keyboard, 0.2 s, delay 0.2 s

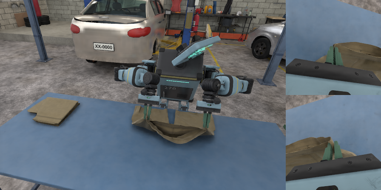R 33 581 744, -10 87 -49, -98 0 20, 8. L 336 582 685, -10 87 -48, -98 0 20, 3. Base. Camera 1588, 1 51 86, 100 -2 0

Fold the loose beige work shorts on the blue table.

R> a3 f19 s14 x2 L> a3 f18 s14 i1 x3
